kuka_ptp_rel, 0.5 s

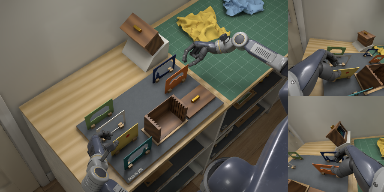R joints 65 55 -79 70 104 -45 1, 596 -251 941, 8 78 -62, 100 -8 3, 20, tips 15 29 124, 24 64 125, 6 64 125, -10 40 67, -22 39 60. L joints 70 29 -54 88 75 -68 4, 521 238 941, 7 -77 -63, -100 -6 -3, 20, tips 15 -30 124, 24 -64 125, 6 -64 125, -10 -40 67, -22 -39 60. Torso joints 611. Base. Camera 2 566 2047, 43 -40 -81, -68 -74 1

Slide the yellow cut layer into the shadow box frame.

R: GRIP(19.6)
L: PTP_REL {A1 0.40, A2 -2.93, A3 0.00, A4 -3.75, A5 -0.05, A6 1.31, A7 -5.90}
L: GRIP(0.8)
L: SET_thumb({thumb_x 0.0, thumb_y -10.4, thumb_z 0.0})
L: SET_index({index_x 0.0, index_y 9.4, index_z 0.5})
L: SET_middle({middle_x 0.0, middle_y 9.8, middle_z 0.0})
